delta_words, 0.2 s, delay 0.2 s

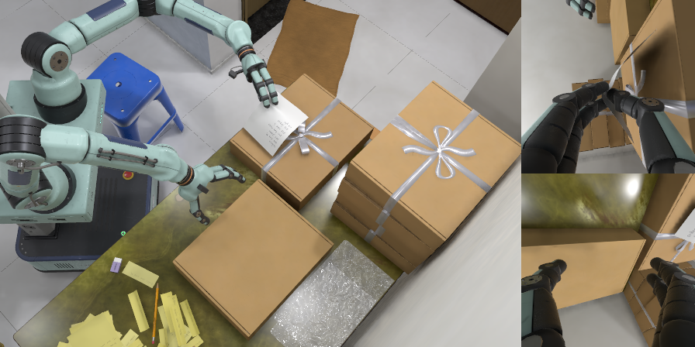R -92 1472 592, 50 86 -1, 59 -34 73, 143, tips 0 -84 177, 15 82 178, -15 81 178. L 57 1473 939, 40 11 -91, -5 99 9, 0, tips 0 9 178, 15 -7 179, -15 -8 179. Camera 1664, 2 91 42, 100 -2 0

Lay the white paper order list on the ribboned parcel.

R right 0 tipaway 0 open 1t500500500i500500500m500500500 L right 64 down 28 away 11 tipaway 7 ccw 2 tipleft 3 open 1t500494497i500505498m500506498
